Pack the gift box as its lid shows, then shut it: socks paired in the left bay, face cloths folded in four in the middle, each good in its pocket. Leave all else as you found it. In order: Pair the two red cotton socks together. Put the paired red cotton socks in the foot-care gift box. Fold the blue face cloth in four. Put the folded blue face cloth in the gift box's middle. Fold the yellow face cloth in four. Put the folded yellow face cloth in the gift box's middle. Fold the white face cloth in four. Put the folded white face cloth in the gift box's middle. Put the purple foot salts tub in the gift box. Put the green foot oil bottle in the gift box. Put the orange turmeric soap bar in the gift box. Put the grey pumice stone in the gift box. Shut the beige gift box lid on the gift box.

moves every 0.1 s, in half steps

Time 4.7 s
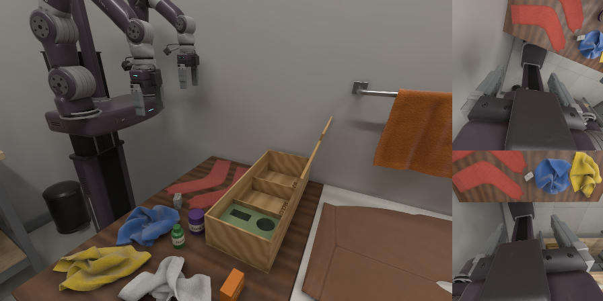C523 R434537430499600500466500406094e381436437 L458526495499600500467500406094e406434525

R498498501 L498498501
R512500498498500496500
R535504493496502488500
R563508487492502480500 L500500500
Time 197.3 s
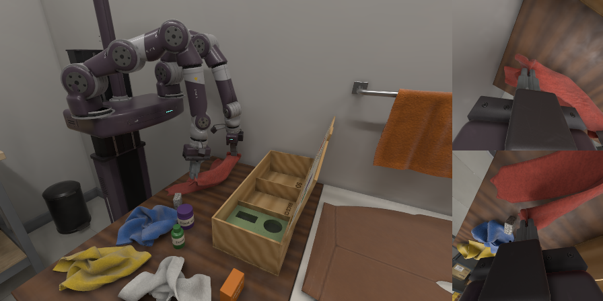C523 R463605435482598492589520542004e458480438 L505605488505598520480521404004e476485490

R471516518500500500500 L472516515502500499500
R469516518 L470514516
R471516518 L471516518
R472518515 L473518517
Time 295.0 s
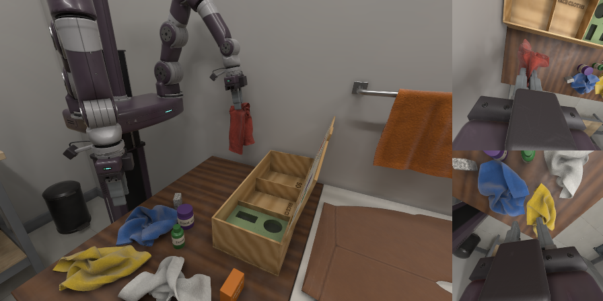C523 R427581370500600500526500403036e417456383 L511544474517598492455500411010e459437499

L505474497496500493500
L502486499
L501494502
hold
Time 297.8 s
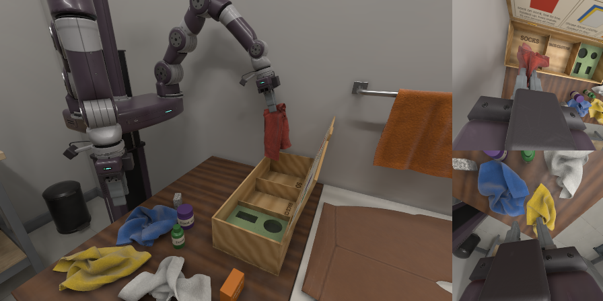C523 R427581370500600500526500403036e417456383 L546546461529595485455500411010e477448493

L547534495511498503500
L541544501516498510500
L536552504518498513500
L533554507518496513500
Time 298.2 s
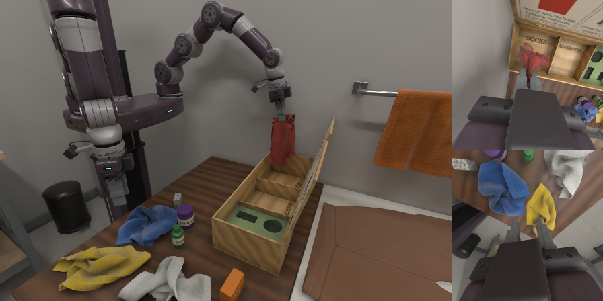C523 R427581370500600500526500403036e417456383 L555556461521598497456507411010e488460487

L524542508515498510500
L516528505510498506500
L509520504508500503500
L504522507508500503500
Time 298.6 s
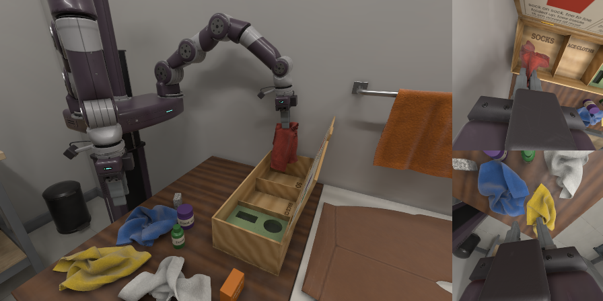C523 R427581370500600500526500403036e417456383 L558562462517599505456511411010e494469484

L505528509511500503500
L507536510514498504500
L508540511515498503500
L505540509515500503500
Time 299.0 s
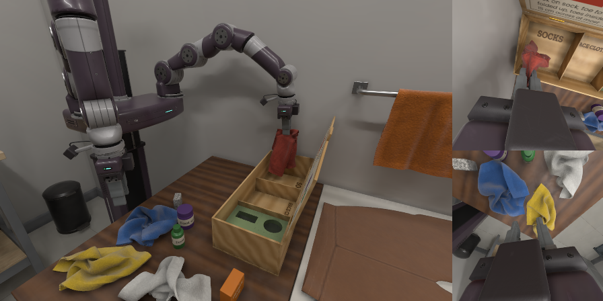C523 R427581370500600500526500403036e417456383 L560570463513598514457518412009e497478482

L498538501511500503500
L492536493506500503500
L489534488502500504500
L485534485502500504500
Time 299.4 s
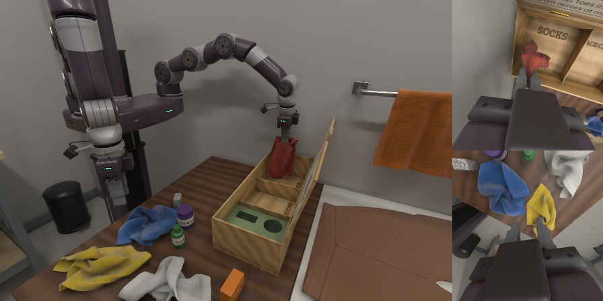C523 R427581370500600500526500403036e417456383 L559578461510598518456521413009e499486478

L484532482499500503500
L483530477
L483530475496500502500
L481530476
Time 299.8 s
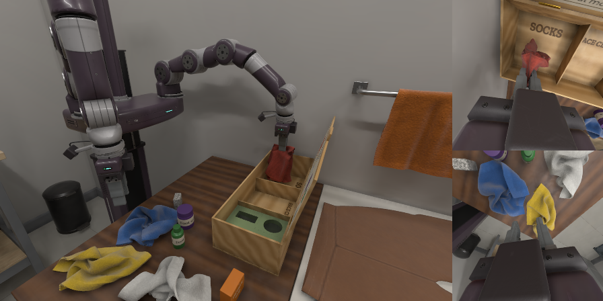C523 R427581370500600500526500403036e417456383 L556585456508598517456519412009e499490475

L483528477496500500500
L483530477
L483530477495500503500
L483528475493500504500
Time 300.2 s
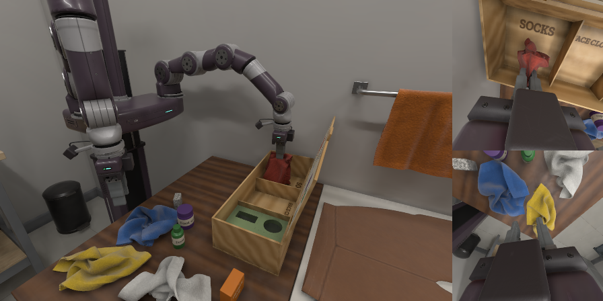C523 R427581370500600500526500403036e417456383 L552592451507599514456516412009e499495473

L482528474491500505500
L482528474490500503500
L483530475491500505500
L483528477491500505500
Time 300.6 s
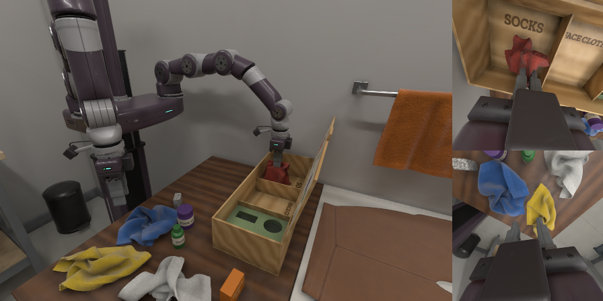C523 R427581370500600500526500403036e417456383 L549598445504600508455509411009e499499471

L488522481492500502500
L489514488494500501500
L495504494
hold
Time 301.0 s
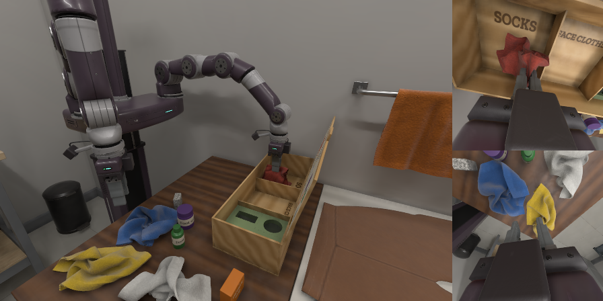C523 R427581370500600500526500403036e417456383 L547601443503600505455506411009e498502470

L498498501
hold
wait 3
L504482507497502499500
L508464511
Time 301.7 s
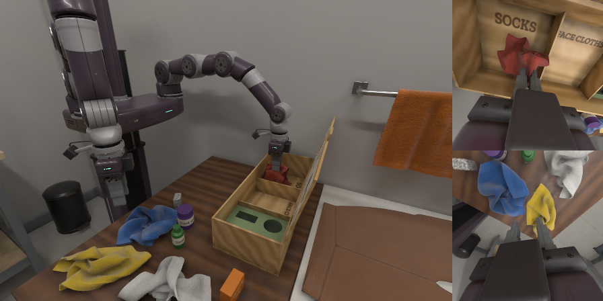C523 R427581370500600500526500403036e417456383 L548600443503600504455505411009e498501470

L514444518496500497500
L516432521495500496500
L514426522493500495500
L510426519493500495500
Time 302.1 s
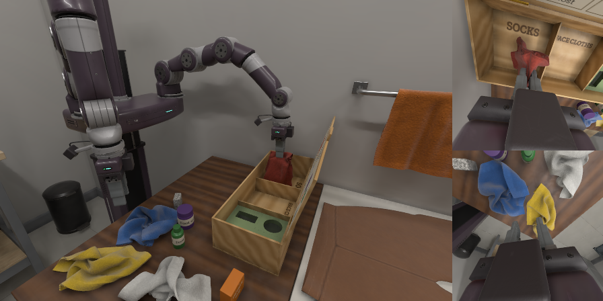C523 R427581370500600501526500403036e417456383 L551585447507600500455503411009e498489474

L508426519493500495500
L505426518494502492500
L501424520493500490500
L500424521491500491500
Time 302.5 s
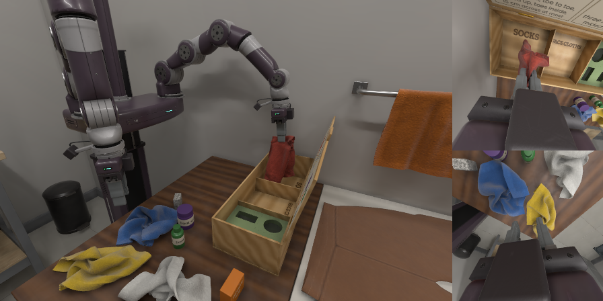C523 R427581370500600501526501403036e417456383 L553570450513599494455501411009e494475479

L495424521491500491500
L491426521492500489500
L487426523493500486500
L483428523492500484500
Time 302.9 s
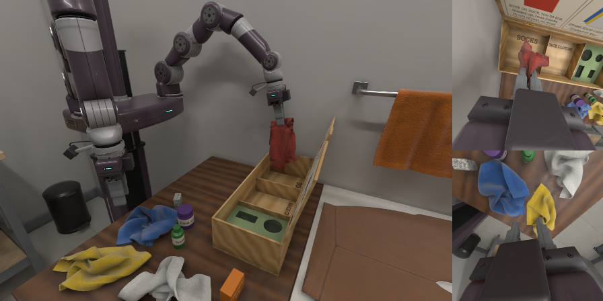C523 R427581370500600501526501403036e417456383 L551554454523597488454500411009e487460486

L475434526492500484500
L467440531492500484500
L453456540499500494500
L443472546505500504500
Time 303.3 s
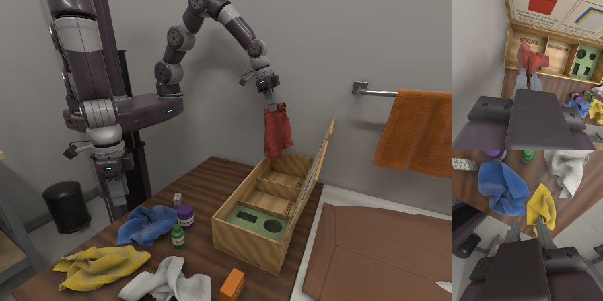C523 R427581370500600500526500403036e417456383 L543544461530594485454500411009e476448493

L439488548507498510500
L437496549508498511500
L436500550510500511500
L435502548510500511500
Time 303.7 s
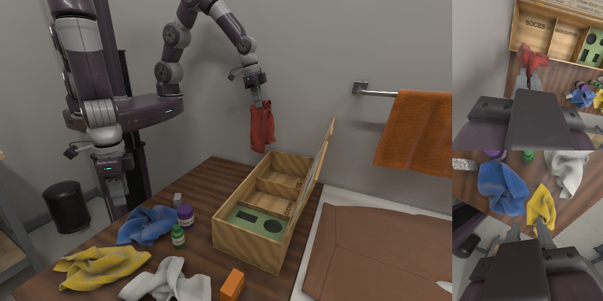C523 R427581370500600501526501403036e417456383 L530543471524596490455503411009e468442497

L436504550510500511500
L438510550510498511500
L448526548512498510500
L459544542513498507500
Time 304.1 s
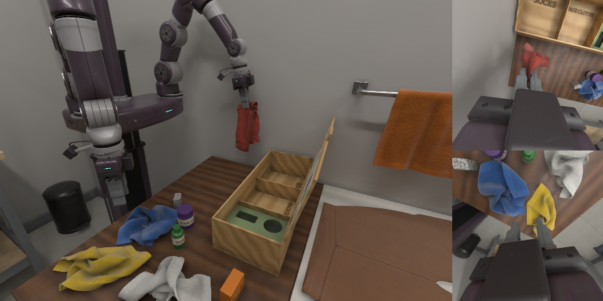C523 R427581370500600500526500403036e417456383 L518547481518598498455506411009e463439500

L475562534512498505500
L489570526514498504500
Re500502500 L496574522514500502500e556532473
L497570520512500501500
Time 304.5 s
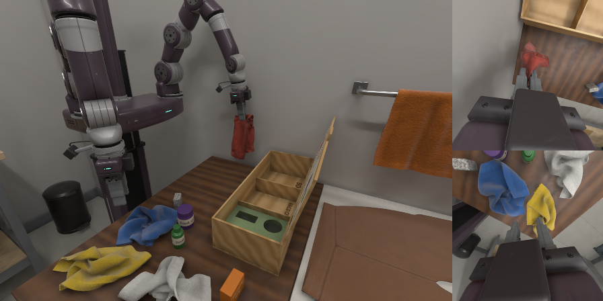C523 R427581370500600500526500403036e417456383 L516561486516599507456513411009e471444497

L495556516509498500500
L497538511507498501500
L497528506504500500500
L498528501
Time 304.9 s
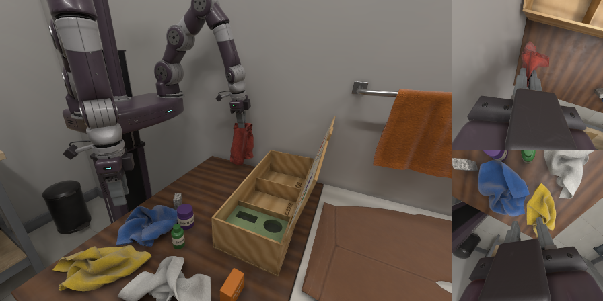C523 R427581370500600500526500403036e417456383 L516570488515598511456517412009e478450493

L495536494502500499500
L491542487504500498500
L487544480502500499500
L483542477501500502500
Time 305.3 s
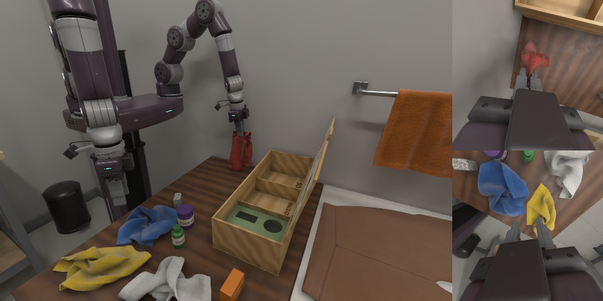C523 R427581370500600500526500403036e417456383 L514579484515598513457518412009e482457488

L482540474
L480538470501500502500
L479536468
L479536468499500503500
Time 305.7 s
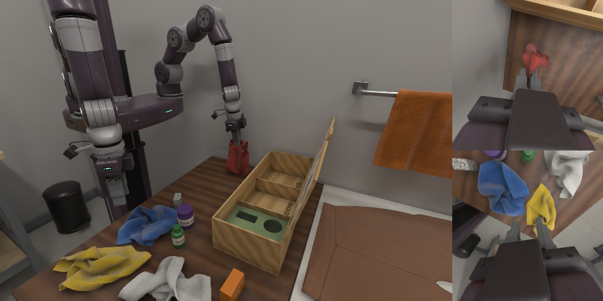C523 R427581370500600500526500403036e417456383 L510588478514598514456519412009e483464482

L479536468
L480536470
L480536470499500503500
L479536468
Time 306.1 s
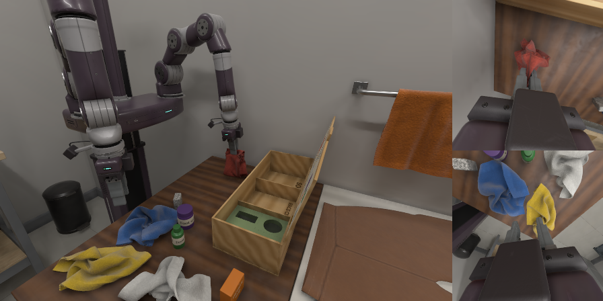C523 R427581370500600500526500403036e417456383 L506596471511598514456518412009e483471475

L479534468
L479534468498500501500
L479534468499500503500
L478534466
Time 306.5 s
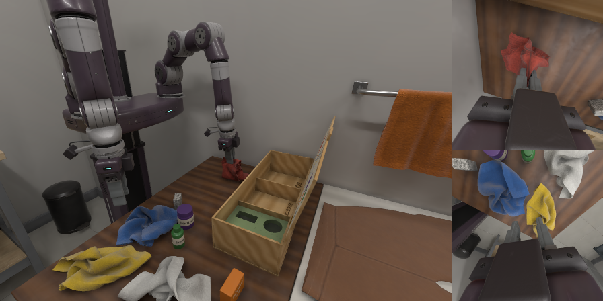C523 R427581370500600500526500403036e417456383 L502603464510598514456517412009e482478468

L478534466501502502500
L478534466501502502500
L478532466499500503500
L478532466499500503500
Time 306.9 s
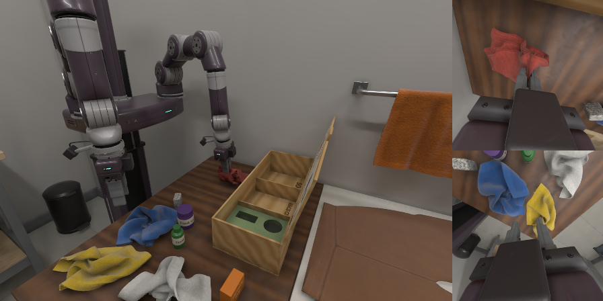C523 R427581370500600500526500403036e417456383 L497611456509599515455517412009e480485461

L480532466501500502500
L478532466501500502500
L478530466
L478528466
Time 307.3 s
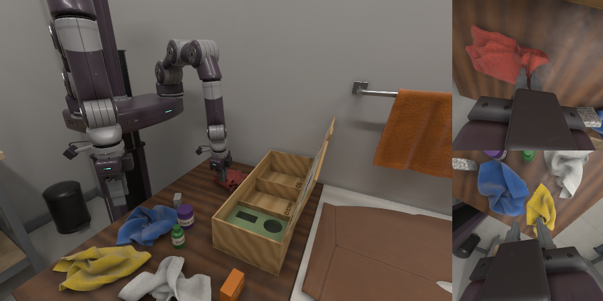C523 R427581370500600500526500403036e417456383 L493618449508598516455518412009e478492454

L482522474
L488516481
L494508492
hold
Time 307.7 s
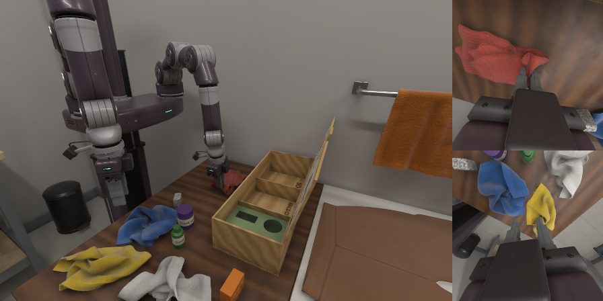C523 R427581370500600501526500403036e417456383 L491621445508598515455517412009e475497451

hold
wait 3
L500498504
hold
hold
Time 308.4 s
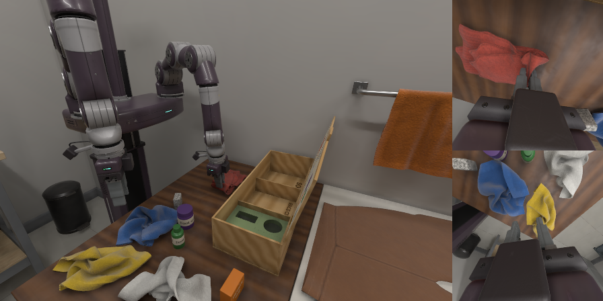C523 R427581370500600501526501403036e417456383 L491621445508599515455517412009e475496451

hold
L496498493500500500516
L493498486500500500531
L493494486
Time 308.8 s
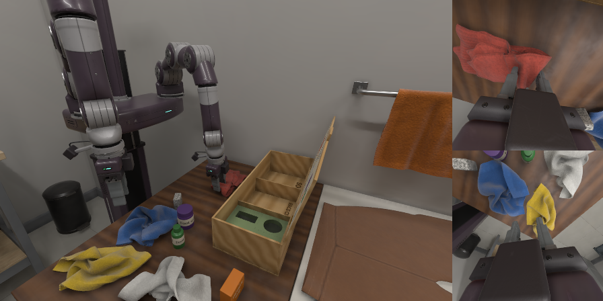C523 R427581370500600501526500403036e417456383 L490620443508599515455517412040e474497450

L493486490498500501506
L495468496489500506500
L498450501482500509500
L501442506486500507500
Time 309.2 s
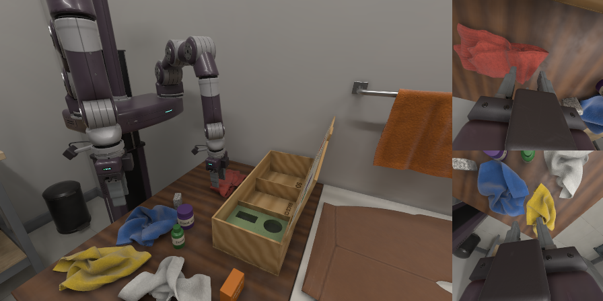C523 R427581370500600501526501403036e417456383 L489613442504600508455508411046e475490452

L502444508
L500464504
hold
hold
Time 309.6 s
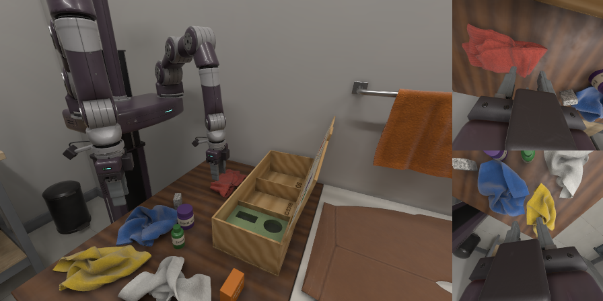C523 R427581370500600501526501403036e417456383 L490607442503600506454507411046e475483455

hold
L497510499498502501496
L493522495496504500490
L488534490494506501500
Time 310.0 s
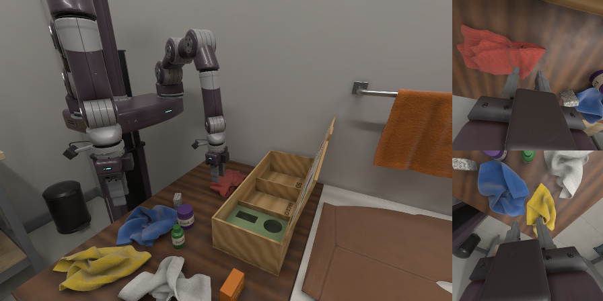C523 R427581370500600500526500403036e417456383 L489610441503600505453505412036e475485454

L488544490495506503500
L492548493496504502500
L495548498
L498538501
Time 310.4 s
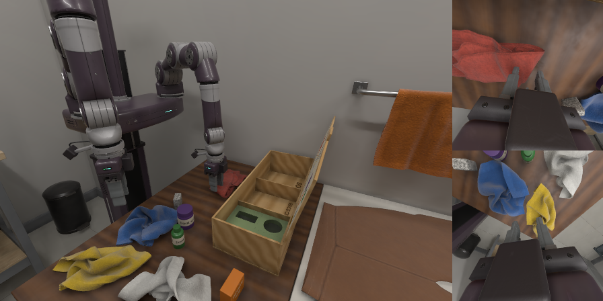C523 R427581370500600501526500403036e417456383 L487621439502600503451503413036e476494451

L499526503
L499512503
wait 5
L499500503
hold
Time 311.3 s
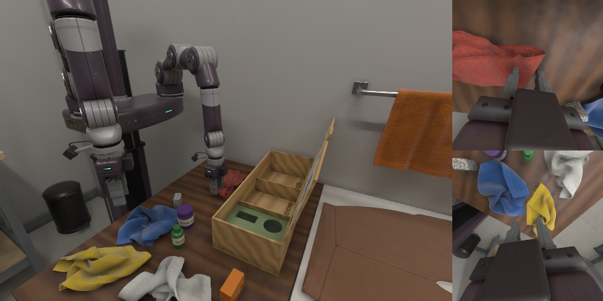C523 R427581370500600501526500403036e417456383 L487623439502600503451503413036e476497451

L499502503
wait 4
L499500503
hold
L499502503
